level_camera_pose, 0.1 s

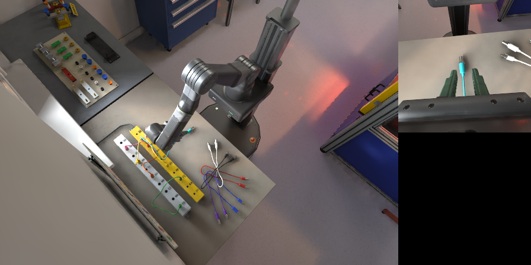R -27 1214 535, 55 73 40, 65 -8 -75, 28. Base. Camera 1302, 4 92 40, 100 -5 0
R493804384555573540565492425028 B500500500

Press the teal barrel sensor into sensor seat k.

R495810384554571546565500424028
